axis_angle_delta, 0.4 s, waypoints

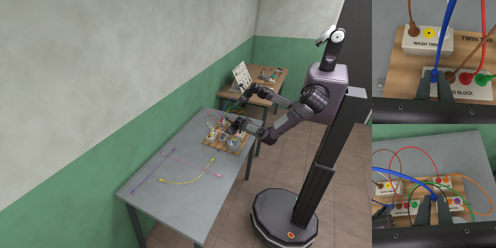R 581 -186 277, 62 0 -79, 1 -100 0, 11. L 600 5 76, 62 1 -79, 1 -100 -1, 11. Base. Camera 122 1290 1095, 45 -70 -56, -85 -52 -4

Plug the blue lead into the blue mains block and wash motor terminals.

right position: 0.0 0.0 0.0; gripper: 0.6
left position: -0.1 0.0 -0.9; gripper: 0.0
base: 0.0 0.0 0.0
